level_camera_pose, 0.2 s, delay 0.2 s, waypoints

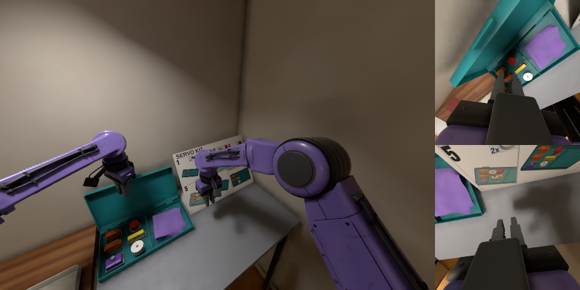R -35 505 433, -1 100 0, 84 0 54, 16. L -348 411 397, -12 99 5, 90 13 -40, 16. Base. Camera 1426, 0 47 88, 100 0 0
R491626358499600500584500554016 L413603349488599505590513460016 B500500500

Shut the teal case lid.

R491626358500600500584500554016 L412597362477593528560536429016 B500500501
